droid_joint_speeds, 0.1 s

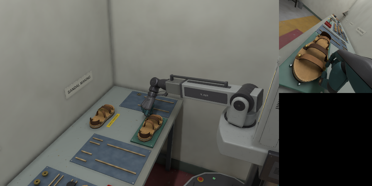R joints 17 79 93 37 -85 -102, 594 -48 841, 0 0 -100, 17 98 0, 0, tips 18 32 104, 19 62 104, 6 33 76, -8 29 70, -17 30 61. Torso joints 646. Base. Camera 156 1114 1758, 34 -79 -51, -92 -40 0

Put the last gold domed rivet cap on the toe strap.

[0.15, 0.01, -0.016, 0.06, 0.48, 0.66, 1.00, -0.012, 0.008, -0.006, -0.010, -0.001, 0.001, 0.000, 0.010, 0.040, 0.000, 0.010, 0.032, -0.003, -0.001, 0.038, 0.000, 0.000, 0.000, 0.00]
